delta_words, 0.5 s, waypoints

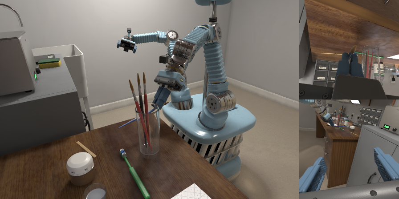R -157 231 1251, 2 7 -100, -93 -37 -5, 94. L 12 310 607, -49 70 -52, 67 -8 -74, 6. Camera 391, -2 43 90, 100 5 0

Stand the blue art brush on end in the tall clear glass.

R right 0 tipaway 0 L right 18 up 45 near 16 tipnear 20 cw 19 tipright 18 close 6
